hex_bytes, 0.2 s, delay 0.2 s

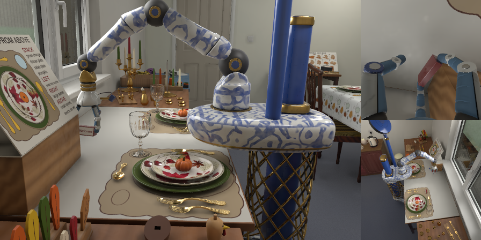R -354 361 1248, 0 100 0, -29 0 -96, 77, tips 0 -44 147, 42 23 147, -42 23 147. Base. Camera 457, 0 25 97, 100 -2 0

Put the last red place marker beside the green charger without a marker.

8098086B280080080090E8008008007F380080080E7FF800800800800
